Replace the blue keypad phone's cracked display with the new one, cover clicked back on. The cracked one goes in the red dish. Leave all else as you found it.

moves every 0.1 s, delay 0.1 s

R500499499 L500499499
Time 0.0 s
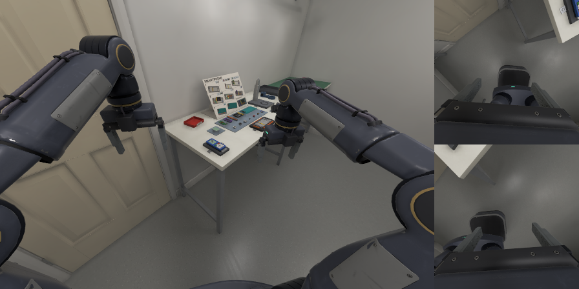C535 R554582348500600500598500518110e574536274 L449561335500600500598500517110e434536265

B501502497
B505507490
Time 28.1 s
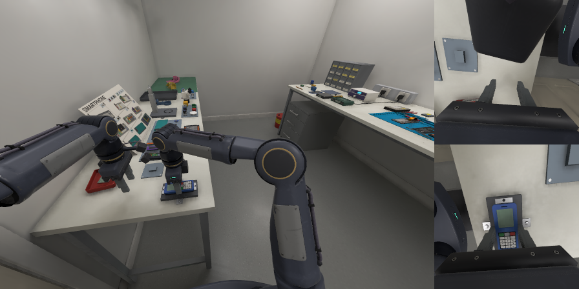C535 R465614343500600500485500599047e536548309 L423603336500600500515500401046e422537258

R501498499
hold
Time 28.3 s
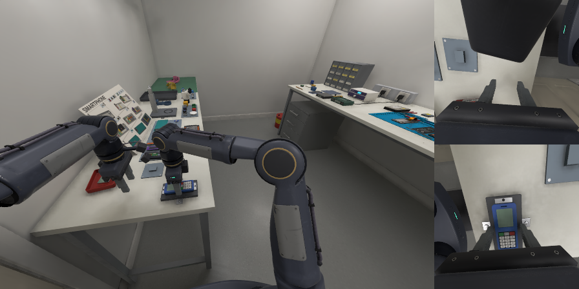C535 R465614343500600500485500599066e536548309 L423603336500600500515500401046e422537258

hold
R500498499
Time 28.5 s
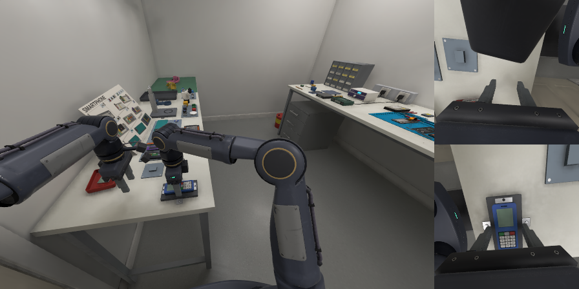C535 R465614343500600500485500599066e536548309 L423603336500600500515500401046e422537258

R500491499
R501481499
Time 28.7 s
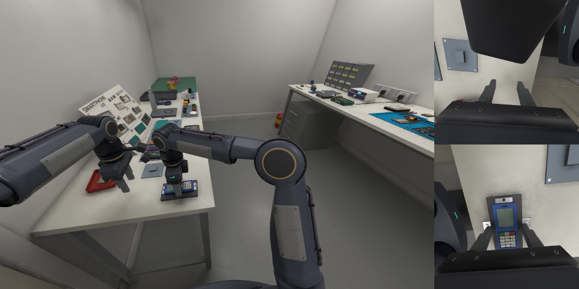C535 R465613343500600500485500599066e536548309 L423603336500600500515500401046e422537258

R501469499
R500462499
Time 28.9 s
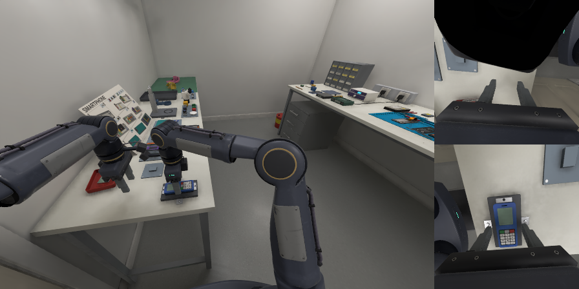C535 R465608343500600500485500599066e536547308 L423603336500600500515500401046e422537258

R500466499
R501477500
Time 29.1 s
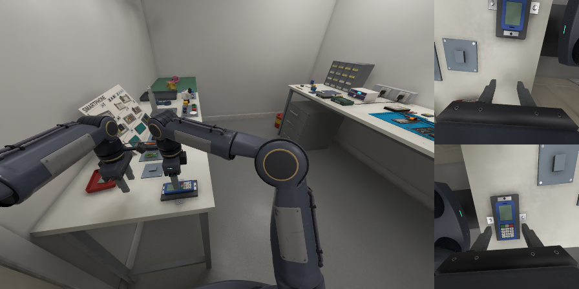C535 R465600343500600500485500599066e535546307 L423603336500600500515500401046e422537258

R501489499
R501497499
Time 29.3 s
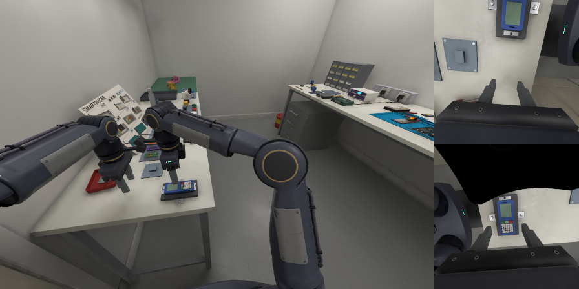C535 R465596343500600500485500599066e534546306 L423603336500600500515500401046e422537258

hold
hold
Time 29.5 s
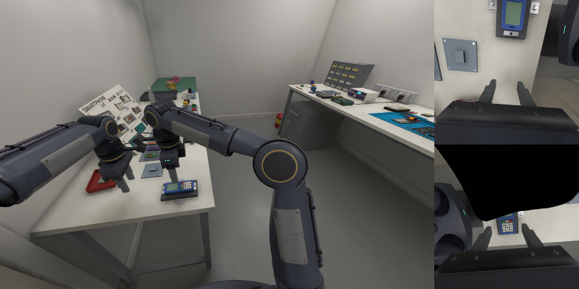C535 R465595343500600500485500599066e534546306 L423603336500600500515500401046e422537258

hold
hold
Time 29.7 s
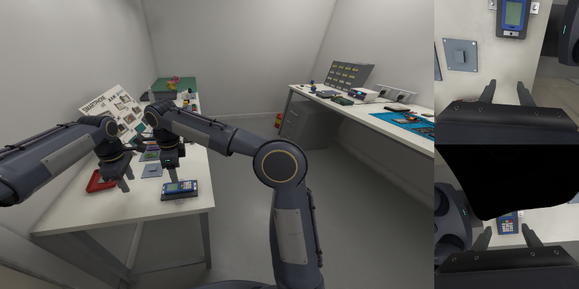C535 R465595343500600500485500599066e534546306 L423603336500600500515500401046e422537258

hold
R501499499
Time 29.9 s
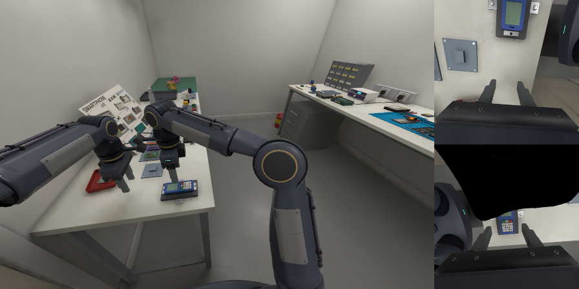C535 R465595343500600500485500599066e534546306 L423603336500600500515500401046e422537258

hold
hold
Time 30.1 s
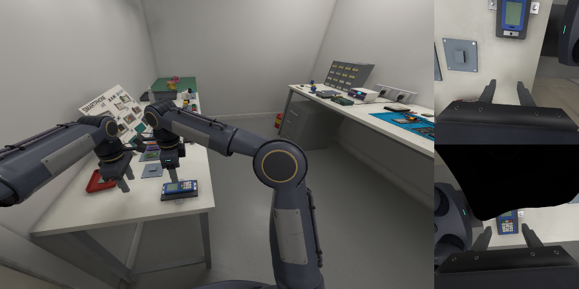C535 R465595343500600500485500599066e534546306 L423603336500600500515500401046e422537258

done
